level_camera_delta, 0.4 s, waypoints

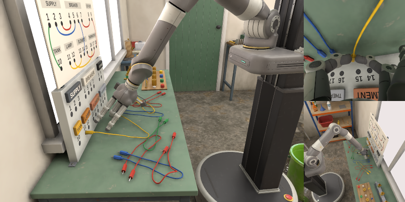R -195 450 846, -52 84 11, -32 -7 -95, 6, tips 0 -18 158, 30 116 164, 0 11 160, -30 113 167. Camera 479, -2 41 91, 100 4 0

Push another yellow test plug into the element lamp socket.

R510427457503477498494t500509495i500492505m500486492r500501499
